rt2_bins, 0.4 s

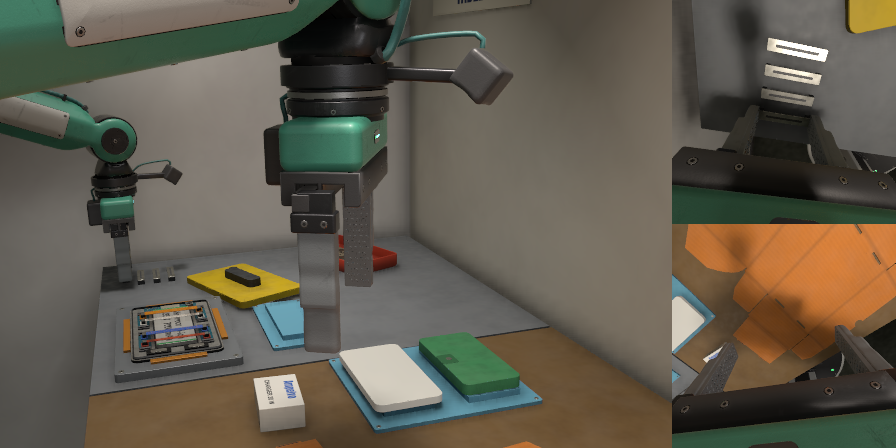R 530 11 194, 0 0 -100, 0 -100 0, 110. L 55 568 22, 1 0 -100, 48 -88 0, 55. Base. Camera 622 -423 353, -21 95 -24, 98 21 -3

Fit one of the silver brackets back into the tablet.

0 128 128 128 128 128 128 0 156 101 150 128 128 128 161 128 128 128
